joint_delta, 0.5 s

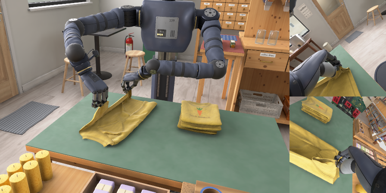R joints 80 46 -87 70 110 -64 -49, 607 -255 131, -9 -9 -99, 38 92 -12, 0, tips 15 52 120, 27 57 126, 4 52 123, -12 50 122, -28 52 109. L joints 53 9 -83 97 83 -52 -34, 306 -173 65, -15 -18 -97, 32 92 -22, 0, tips 11 -54 119, 22 -54 125, 2 -59 127, -12 -49 122, -27 -51 109. Torso joints 697. Base. Camera 1471 15 583, -90 -8 -43, -11 99 3

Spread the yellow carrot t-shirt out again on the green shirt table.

R496444485472463514546500t504520487i493480491m500496498r500501500l500500500 L475529516499539513432500t508481488i498518491m502513493r500499500l500499500 B500500500
